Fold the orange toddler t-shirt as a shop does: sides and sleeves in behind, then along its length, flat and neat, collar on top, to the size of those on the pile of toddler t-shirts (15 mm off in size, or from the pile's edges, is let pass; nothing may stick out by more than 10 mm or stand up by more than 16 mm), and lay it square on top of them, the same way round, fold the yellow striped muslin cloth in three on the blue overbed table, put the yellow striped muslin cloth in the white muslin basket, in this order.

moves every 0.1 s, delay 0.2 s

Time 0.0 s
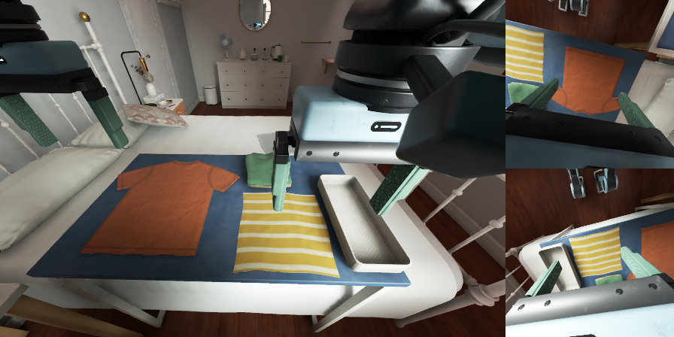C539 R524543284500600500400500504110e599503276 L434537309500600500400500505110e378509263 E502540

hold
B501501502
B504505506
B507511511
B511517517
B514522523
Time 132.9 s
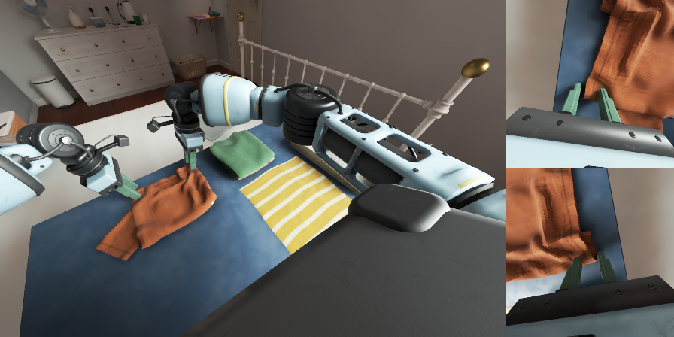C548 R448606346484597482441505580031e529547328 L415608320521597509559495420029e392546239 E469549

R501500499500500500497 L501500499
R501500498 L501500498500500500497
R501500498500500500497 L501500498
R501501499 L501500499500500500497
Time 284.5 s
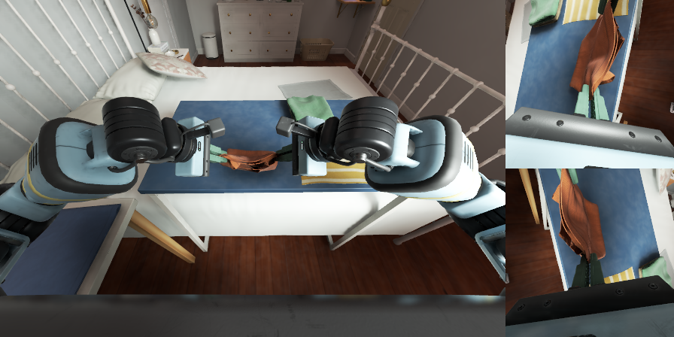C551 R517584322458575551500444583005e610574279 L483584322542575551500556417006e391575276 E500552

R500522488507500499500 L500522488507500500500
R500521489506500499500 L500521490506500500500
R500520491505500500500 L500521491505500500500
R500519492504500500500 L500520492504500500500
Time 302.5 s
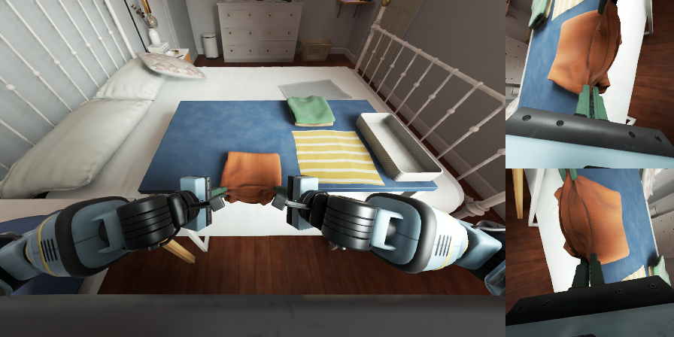C551 R517603312458564564500430571005e614585268 L482603311543564564500571429004e385587262 E500552

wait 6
R500497503501500501525
R500494505
R500494504
R500495502
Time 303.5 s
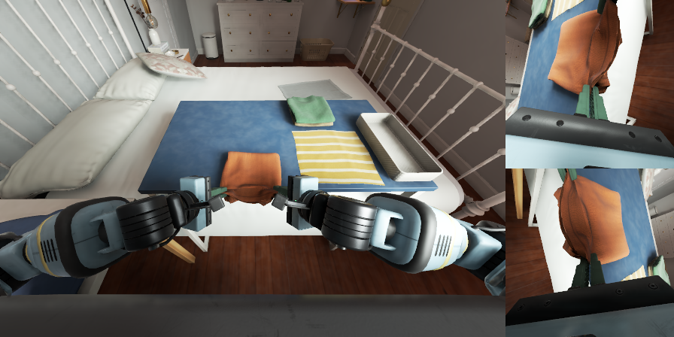C551 R516602313458564565501429570018e614584268 L482603311543564564500571429004e385587262 E500552

R500497499
R501499497
R501499497
R501499498
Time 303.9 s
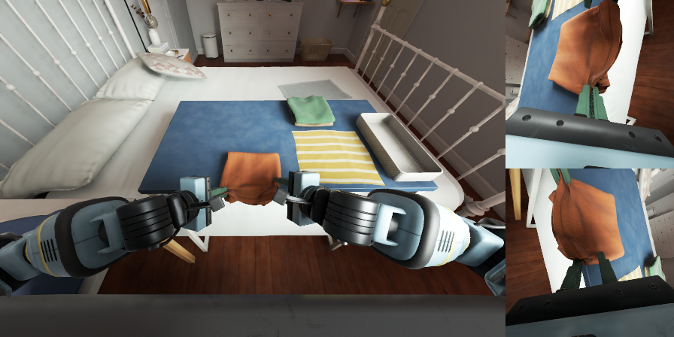C551 R517600313458564565501429570030e614584269 L482603311543564564500571429004e385587262 E500552

hold
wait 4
R499501501
R497501502499500500500
R496501502
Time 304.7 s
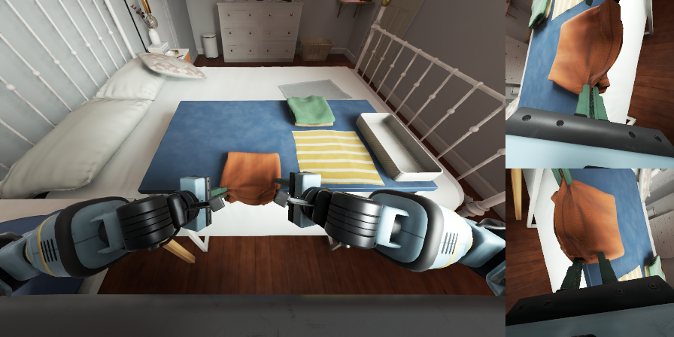C551 R517600312458564565501429570030e614584269 L482603311543564564500571429004e385587262 E500552

R496501502
R496501502
R497501503
hold
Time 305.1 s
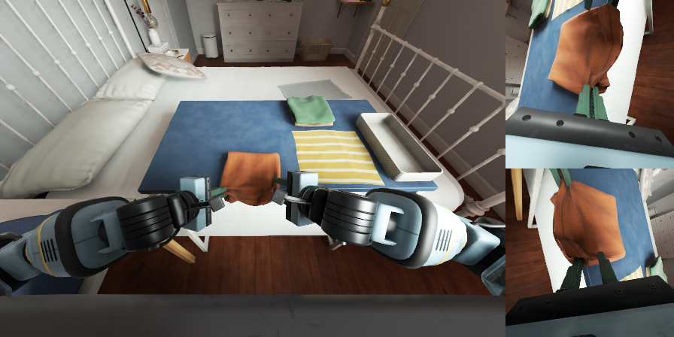C551 R515601313458564564501430571030e613584270 L482603311543564564500571429004e385587262 E500552

R499500501
hold
hold
hold
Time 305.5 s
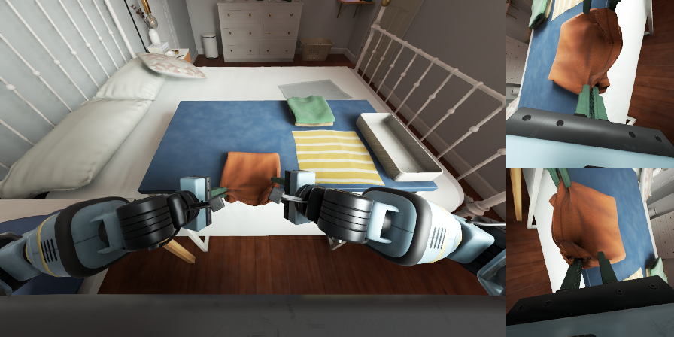C551 R514601314458564564501430571030e612585270 L482603311543564564500571429004e385587262 E500552

R500501500500500499497
R500501499
R499501499501500500497
R499502499
R500502499500500500497
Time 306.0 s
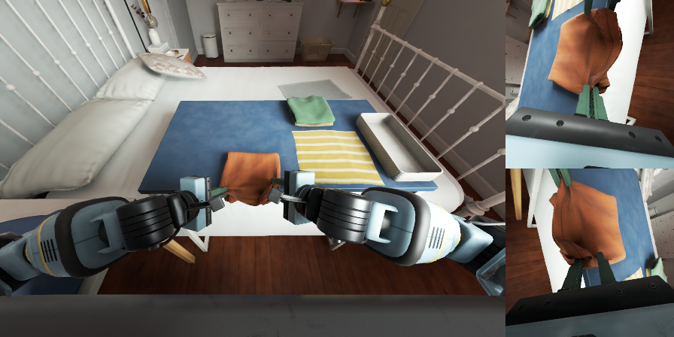C551 R514601314458564564500429571024e612585270 L482603311543564564500571429004e385587262 E500552

R500502499
R500501499500500500497
R500501498
R500501499500500500497
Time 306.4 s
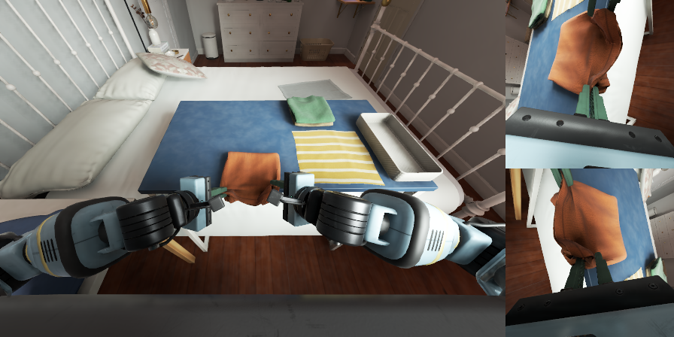C551 R514602313458564564500429571018e612585270 L482603311543564564500571429004e385587262 E500552

R500502499
R500501499500500500497
R500501499
R500501499500500500497
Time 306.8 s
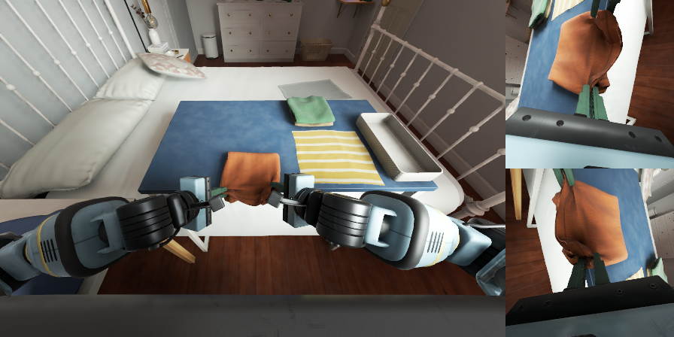C551 R514603313458564564500429570012e612586269 L482603311543564564500571429004e385587262 E500552

R500501499
R500501499500500500497
hold
hold
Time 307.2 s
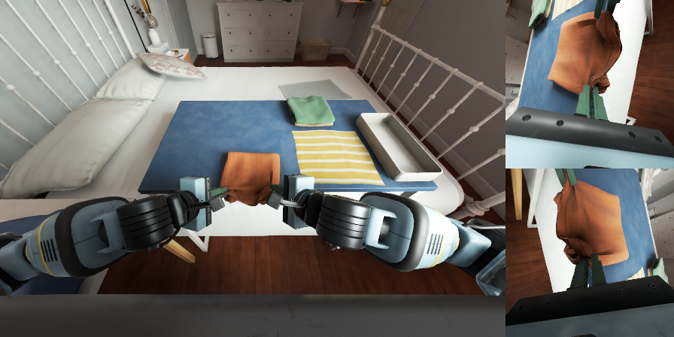C551 R514603312458564565500429570004e612586269 L482603311543564564500571429004e385587262 E500552

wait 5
R500499500 L500499501
R502495501499500500500 L500495502499500500500
R504490503497500500500 L500490503498500500500
R505487504497500500500e505486508 L501487504497500500500
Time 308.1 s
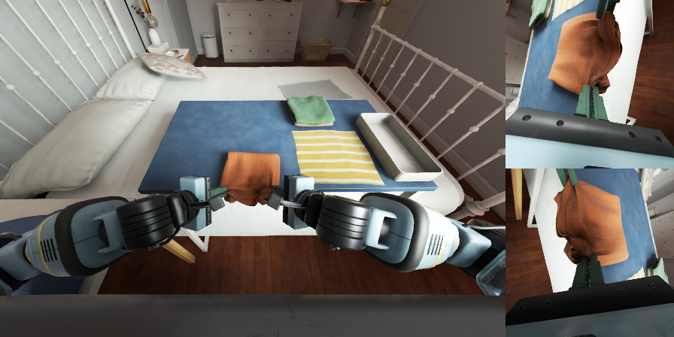C551 R515602312458564564500429571004e612586269 L482602311543564564500570429004e385586262 E500552

R505486504497499500500e505485508 L501485506497500500500
R505484505496499500500 L500484507496500500500
R504483507495500500500 L500483508495500500500
R503482509494500500500 L500482510494500500500
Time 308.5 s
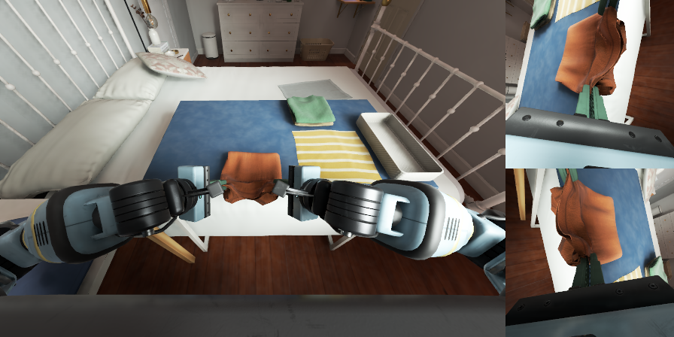C551 R517596314458568560499433574004e614579273 L482595314543568560500567425004e387583267 E500552

R503482511493500500500 L500482511493500500500
R502482513492500500500 L500482512493500500500e505483515
R502482514492500500500 L501482514493500499500
R502482515493500500500 L500482515493500499500
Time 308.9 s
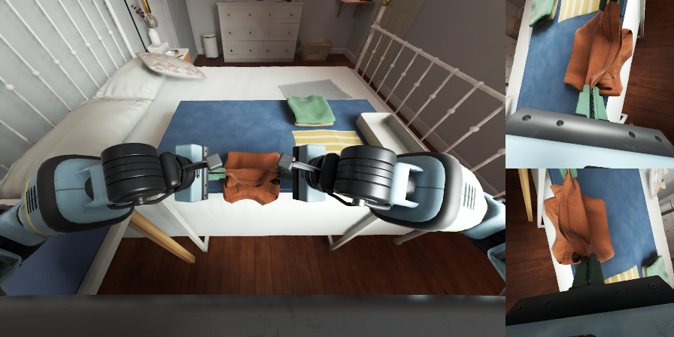C551 R518588319458573553500441581004e613573277 L482588318542573553500559419004e389577274 E500552

R501483515493500501500 L500483515492500500500
R500484516492500501500 L500484516492500500500
R500485516491500500500 L500486516492500500500
R500487516492500500500 L500487516492500500500
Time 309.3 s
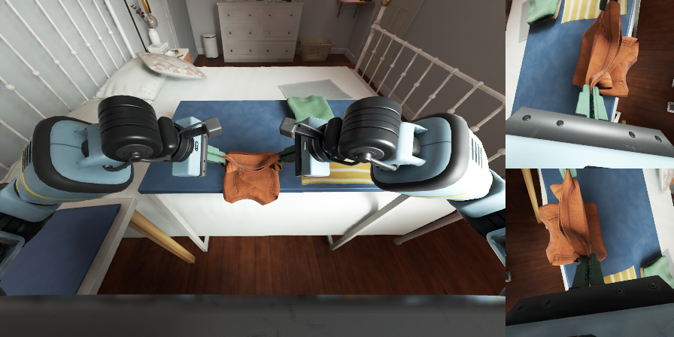C551 R518581326458579545500451587004e610567282 L482580325543579544500549413004e392571280 E500552

R500487516492500500500 L500488516492500500500
R500489515492500500500 L501489515492500500500
R500491515493500500500 L500490515493500500500
R500492514494500500500 L500492514494500500500
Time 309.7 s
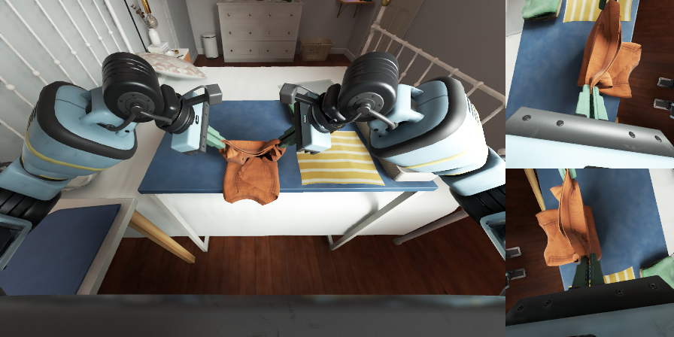C551 R518575333458584534500462593004e605562287 L482575332543584534500538408004e397566285 E500552

R500493513494500500500 L500493513495500500500
R500495512495500500500 L500494511495500500500
R500495510496500501500 L500496509496500500500
R500497505 L500498506498500500500
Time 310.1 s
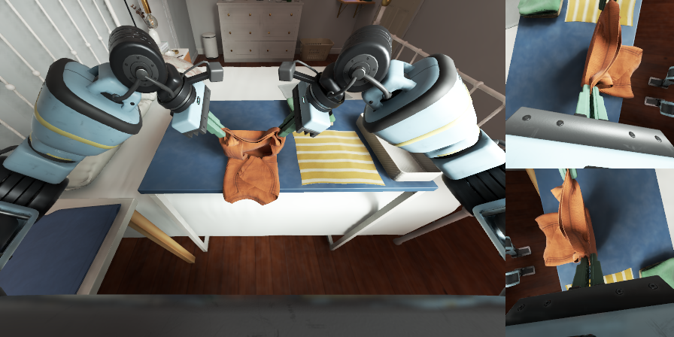C551 R518572339458587527500471596004e601559290 L482572338543586527500530405004e401562288 E500552

L500499502
hold
hold
hold
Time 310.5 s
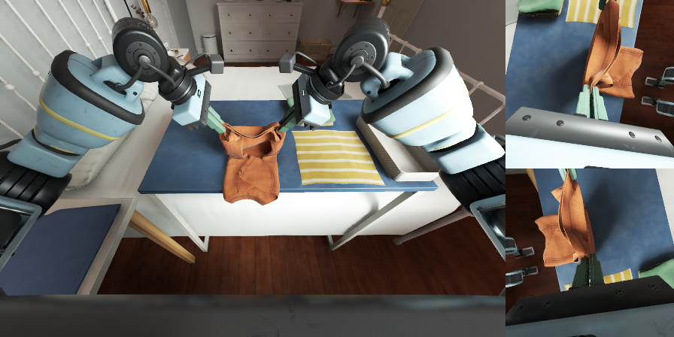C551 R518571340457587525500472596004e600559290 L482571340543587525500528404004e402561289 E500552

hold
R499502498501500499500 L500502497501500500500
R499503495502500499500 L501503494502500500500
R499504493503500500500 L501504493503500500500
R499504491504500500500 L501505492504500500500
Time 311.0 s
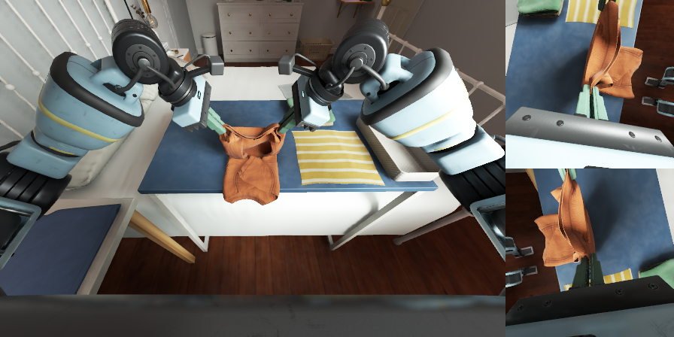C551 R518572339458587526500471596004e601559290 L482572338543586527500530405004e402562288 E500552

R498506490505501500500 L501506490504500500500
R498507490505501500500 L501507489505500500500
R498508490505500500500 L502508489506500500500
R498508489506500500500 L502509489506500500500
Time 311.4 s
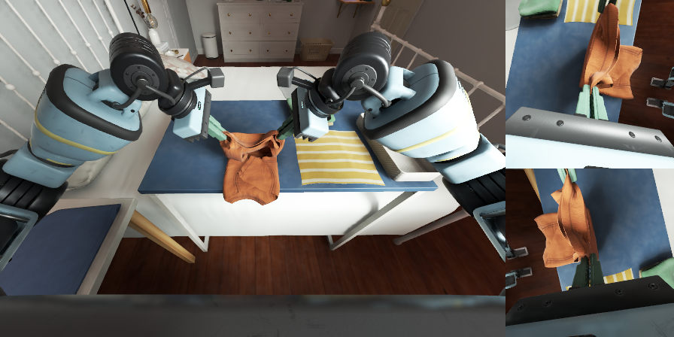C551 R518575335458585533500464593004e603562288 L483574334543584532500536407004e399565286 E500552

R498510488507500500500 L502510489506500500500
R498511488507500500500 L501511488506499501500
R498511489507500500500 L502512488507500501500
R498513489507500499500 L502513489508500500500
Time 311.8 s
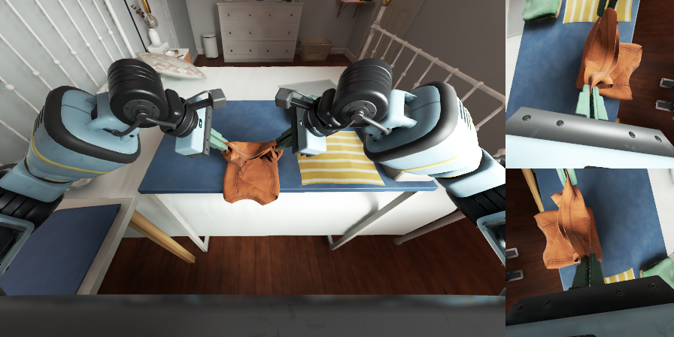C551 R517579330458581541500455589004e606565285 L484579329542581540500545411004e396569283 E500552

R498514489508500499500 L502514489508500500500
R497515489508500500500 L502515490507500500500
R498515490508500500500 L501515491507500500500
R499516491508500500500 L501516491508500500500
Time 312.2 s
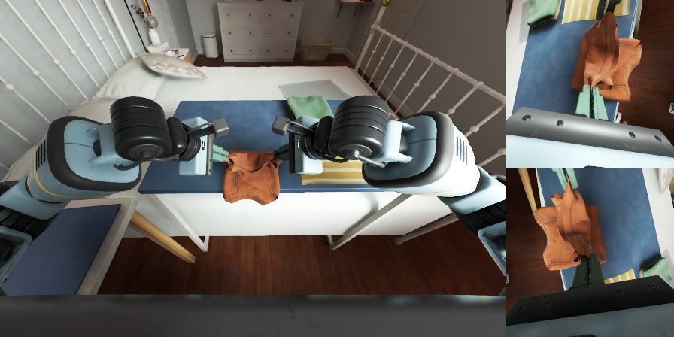C551 R516585325458576550500445584004e609570282 L485585324542576549500555416004e393574279 E500552

R499515491507500500500 L500515491507500500500
R499515491506500500500 L500515491506500500500
R500515492506500500497 L499515492506500500500
R502515493505500500500 L499515493506500500500
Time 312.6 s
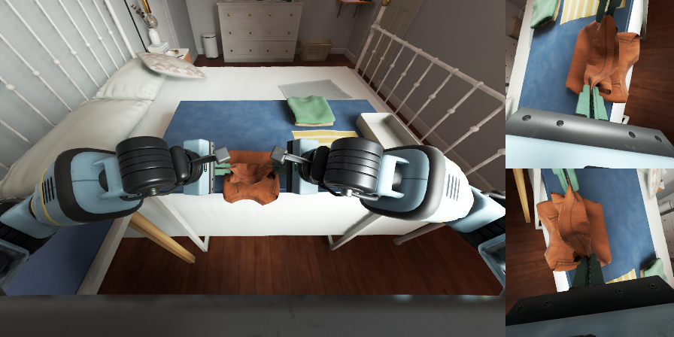C551 R515591321458570558500437577004e611576277 L485591320542570557500563422004e391579273 E500552

R502514494504500500500 L499514494505500500500
R502513495504500499505 L498514495504500500500
R503512496503500499500 L497513496503500500500
R504511496502500500500e507503492 L496511496
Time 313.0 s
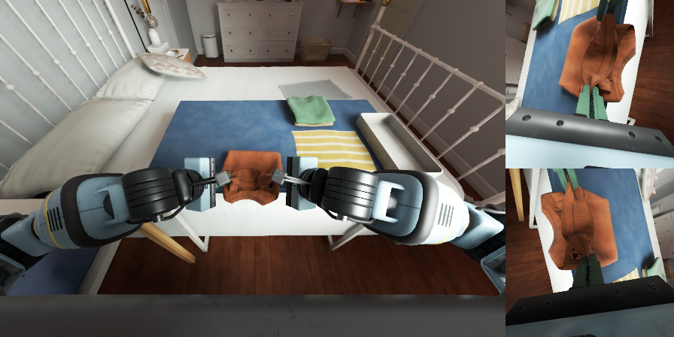C551 R516597318458566562500431573004e613580273 L484597317542566562500569427004e388583268 E500552

R506509497e507501492 L496509497501500500500
R505508498501500500500e506501493 L496508498
R503505499
hold
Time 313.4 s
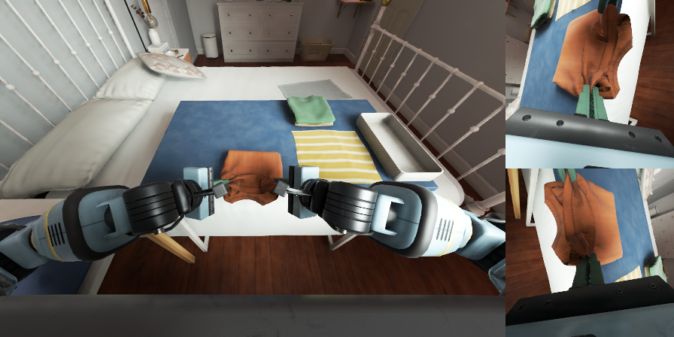C551 R518602317458565564500430571004e615581270 L483602316543564564500570429004e386585264 E500552

L500500500
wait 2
R500494501499500500500 L500494500499500500500
R500487501497500500500 L500488501497500500500
R500483502495500500500 L500483502495500501500
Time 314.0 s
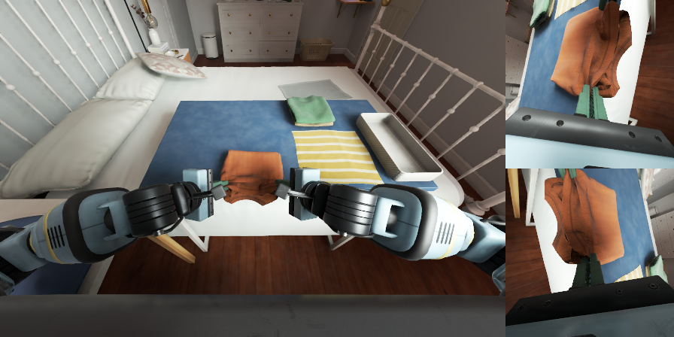C551 R518602317458565564500430571004e616581270 L482602316543565563500570429004e386585265 E500552

R499482502494500501500 L501482502494500501500
R500480504493501501500 L500480503493500500500
R500480504492500500500 L500481504492500500500
R500481505488500500500 L500481505489500500500
